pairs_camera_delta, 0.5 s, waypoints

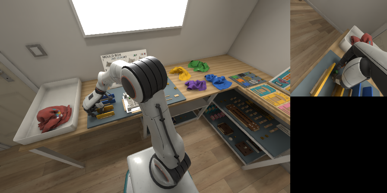R -346 130 739, -1 68 73, -89 33 -32, 6, tips 22 47 176, 22 86 178, 9 62 106, -14 57 94, -30 55 85. Base. Camera 669, 0 -68 -74

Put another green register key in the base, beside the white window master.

position x=-1 y=-1 z=+0 rotation rx=+0.1 ry=+0.0 rz=+0.0 grip=-6 thumb thumb_x=+0 thumb_y=+4 thumb_z=+0 index index_x=+1 index_y=-6 index_z=+0 middle middle_x=+0 middle_y=+0 middle_z=+0 ring ring_x=+0 ring_y=+0 ring_z=+0 little little_x=+0 little_y=+0 little_z=+0 | base forward=+0 left=+0 turn_left=+0.0
